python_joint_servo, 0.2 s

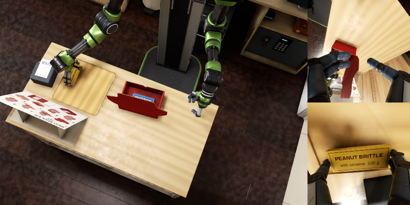R joints 36 21 55 -21 -105 -37, 427 -515 806, 8 0 -100, 100 1 8, 126, tips 0 -77 144, 12 77 145, -12 77 144. L joints 12 -13 124 9 -67 -159, 464 227 995, 16 -35 -92, 91 41 0, 35, tips 0 26 130, 12 -25 130, -12 -25 130. Torso joints 747. Base. Camera 1019 182 2548, -31 -9 -95, -32 95 1
right.servo_j([0.636, 0.368, 0.967, -0.365, -1.832, -0.647])
right.gripper.move(0.126)
right.move_thumb(0.000, -0.077, 0.144)
right.move_index(0.012, 0.077, 0.145)
right.move_middle(-0.012, 0.077, 0.144)
left.servo_j([0.202, -0.224, 2.158, 0.163, -1.163, -2.776])
left.gripper.move(0.035)
left.move_thumb(0.000, 0.026, 0.130)
left.move_index(0.012, -0.025, 0.130)
left.move_middle(-0.012, -0.025, 0.130)
torso.move(0.747)
base.move(0.000, 0.000, 0.000)

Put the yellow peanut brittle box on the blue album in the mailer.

right.servo_j([0.633, 0.205, 1.325, -0.372, -1.821, -0.851])
right.gripper.move(0.122)
right.move_thumb(0.000, -0.061, 0.149)
right.move_index(0.012, 0.064, 0.149)
right.move_middle(-0.012, 0.066, 0.148)
left.move_thumb(0.000, 0.027, 0.129)
left.move_index(0.012, -0.026, 0.130)
